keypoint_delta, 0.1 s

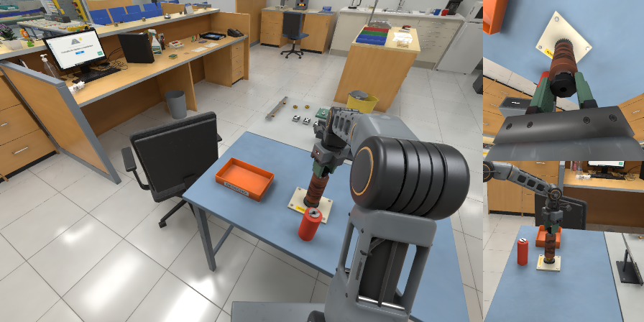R 275 492 498, -1 100 0, 95 1 33, 39. Base. Camera 694, 0 67 74, 100 0 0

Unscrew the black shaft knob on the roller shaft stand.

R501499500536500513463500487
